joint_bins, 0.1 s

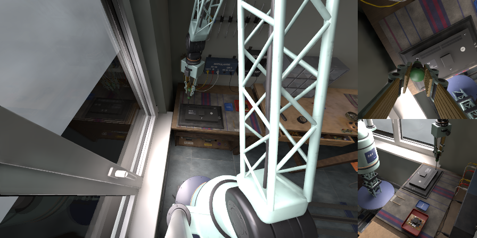R joints -16 39 112 0 29 51, 715 196 242, 0 0 -100, -57 -82 0, 31. Torso joints 211. Camera 49 217 882, 54 5 -84, 9 -100 0

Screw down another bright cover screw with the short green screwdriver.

128 128 127 128 129 159 0 128
